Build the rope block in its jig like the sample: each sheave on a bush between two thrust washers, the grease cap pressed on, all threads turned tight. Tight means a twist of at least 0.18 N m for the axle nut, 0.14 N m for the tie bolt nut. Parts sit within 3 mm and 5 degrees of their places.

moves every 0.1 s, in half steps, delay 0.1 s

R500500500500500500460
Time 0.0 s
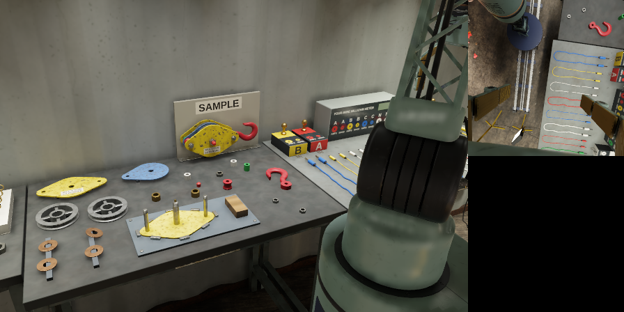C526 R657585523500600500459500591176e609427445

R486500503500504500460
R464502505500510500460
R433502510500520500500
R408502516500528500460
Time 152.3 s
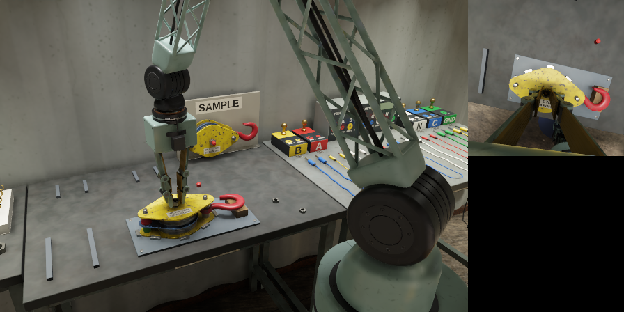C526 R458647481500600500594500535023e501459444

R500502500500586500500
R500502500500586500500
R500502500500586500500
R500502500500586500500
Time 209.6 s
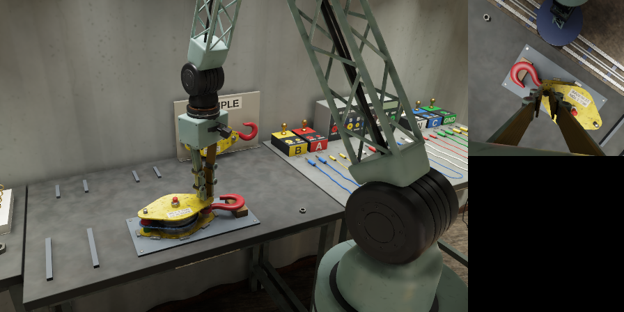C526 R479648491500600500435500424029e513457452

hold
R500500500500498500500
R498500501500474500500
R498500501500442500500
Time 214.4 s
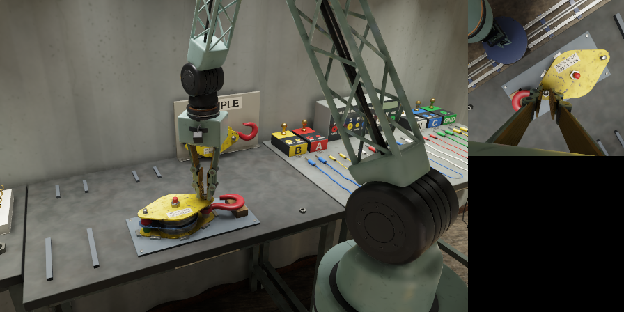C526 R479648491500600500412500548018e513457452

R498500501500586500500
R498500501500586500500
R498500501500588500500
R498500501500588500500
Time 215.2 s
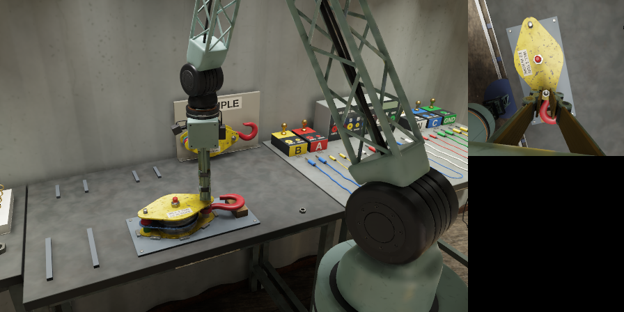C526 R479648491500600500510500599018e512457452

R498500501501586502500
R498500501501586502500
R498500501500586500500
R498500501500586500500
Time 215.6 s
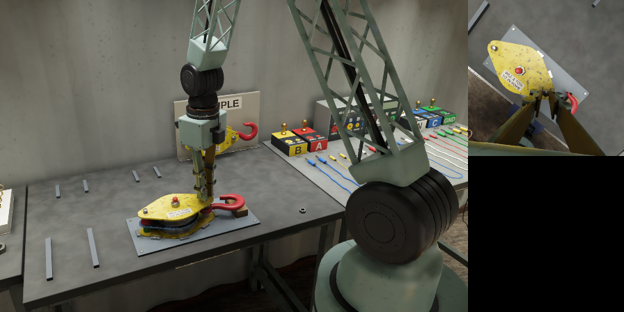C526 R479648491501600500566499575018e512457452

R498500501501588502500
R500500500501588502500
R498500501500586500500
R498500501500586500500
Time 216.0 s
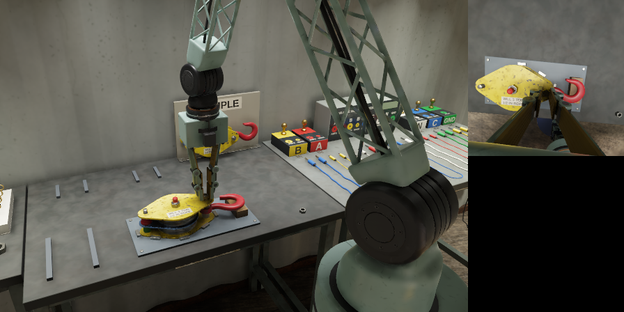C526 R479648491501600500599499515018e512457452

R498500501501586502500
R500500500501586502500
R500500500500586500500
R498500501500586500500
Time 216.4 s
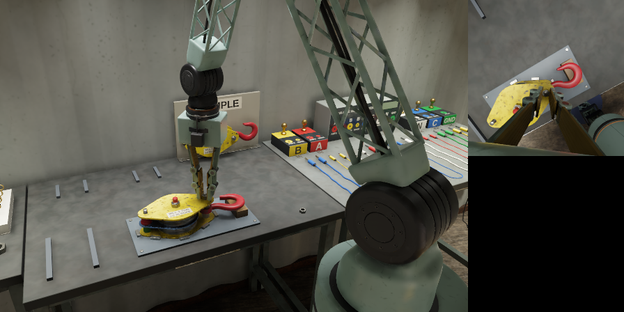C526 R479648491501600500592499461018e512457452

R498500501501586502500
R500500500501586502500
R500500500500586500500
R498500501500586500500
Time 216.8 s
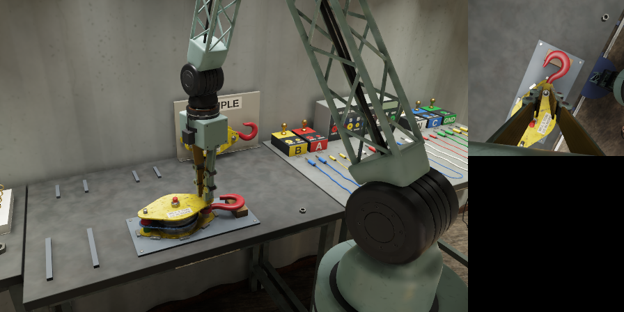C526 R479648491501600500545500411018e512457452

R498500501500586500500
R500500500501586502500
R500500500501586502500
R500500500500584500500
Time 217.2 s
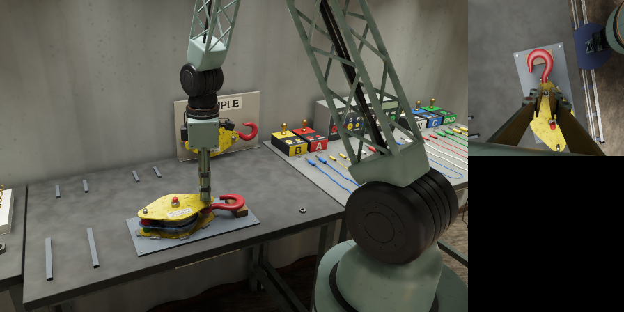C526 R479648491500600500492500400018e512457452

R498500501499584498500
R498500501500586500500
R500500500501568502500
R500500500501534502500
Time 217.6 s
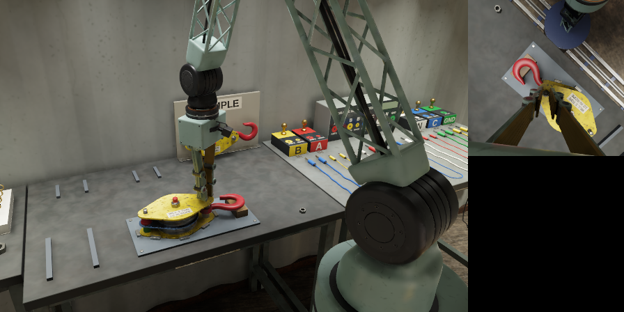C526 R479648491500600500439500421018e512457452

hold
hold
R498500501500500500511
hold
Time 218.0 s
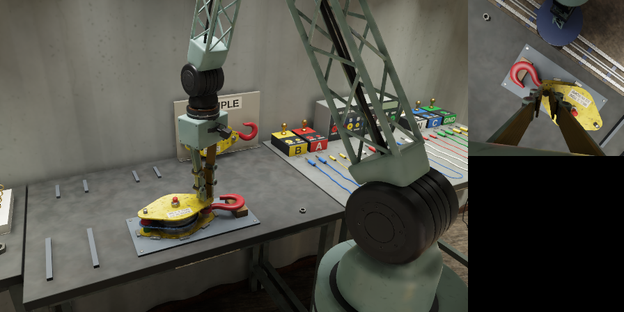C526 R479648491500600500436500423019e512457452

R500500500
hold
R500500500500494500500
R500500500500466500500
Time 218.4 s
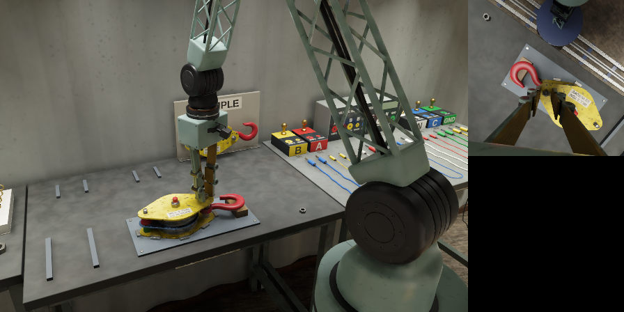C526 R479648491500600500439500421029e512457452

R500500500500434500500
R500500500500416500500
R500500500500414500500
R500500500500414500500
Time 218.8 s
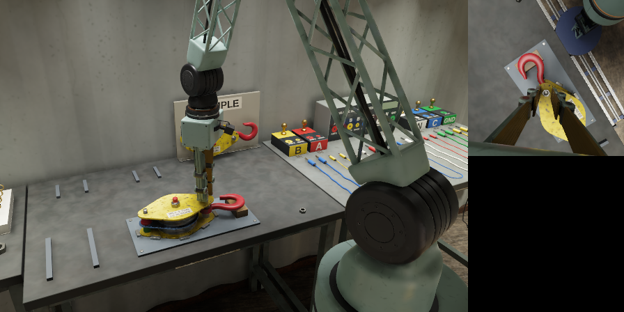C526 R479648491500600500486500401029e512457452

R500500500500414500500
R500500500500414500500
R500500500500414500500
R500500500500416500500
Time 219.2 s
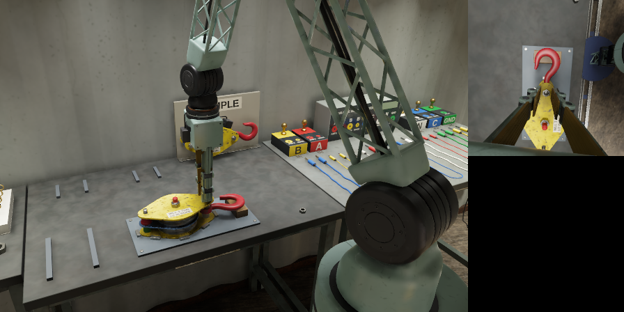C526 R479648491500600500546500411029e512457452

R500500500500416500500
R500500500500414500500
R500500500500414500500
R500500500500414500500
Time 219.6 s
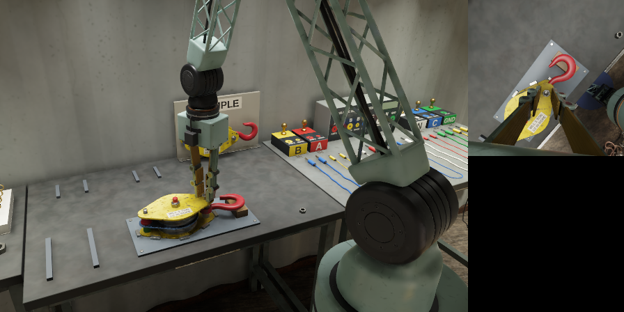C526 R479648491500600500589500455029e512457452

R500500500500414500500
R500500500500414500500
R500500500500416500500
R500500500500416500500
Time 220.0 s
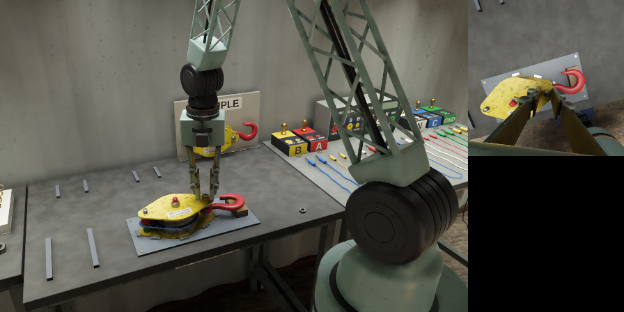C526 R479648491500600500599500515029e512457452

R500500500500414500500
R500500500500414500500
R500500500500414500500
R500500500500416500500
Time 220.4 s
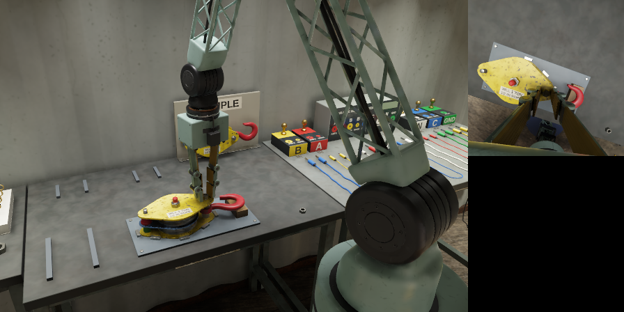C526 R479648491500600500571500570029e512457452

R500500500500416500500
R500500500500414500500
R501500502500414500500
R501500502502414499500
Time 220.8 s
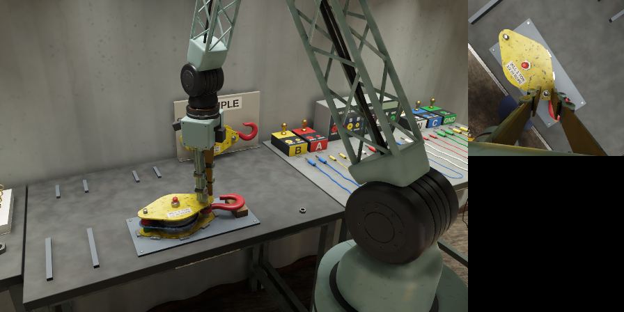C526 R479648491500600500517500599029e512457452

R500500500502414499500
R499500498500414500500
R500500500500416500500
R500500500500416500500
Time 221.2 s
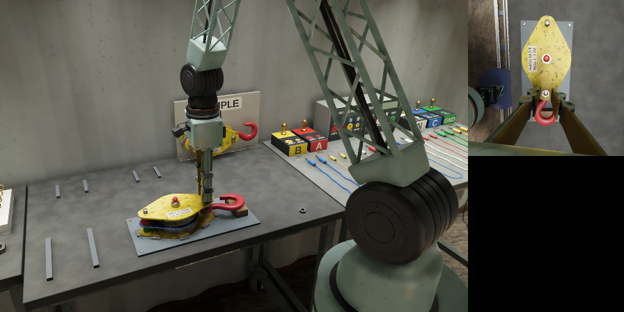C526 R479648491500600500456500590029e512457452

R500500500500414500500
R500500500500414500500
R500500500500414500500
R500500500500414500500
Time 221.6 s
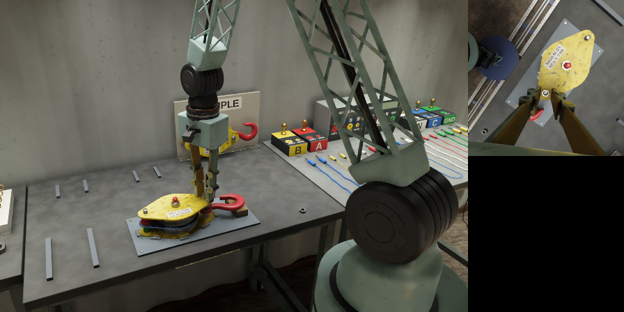C526 R479648491500600500412500547029e512457452

R500500500500430500500
R500500500500464500500
R500500500500490500500
hold
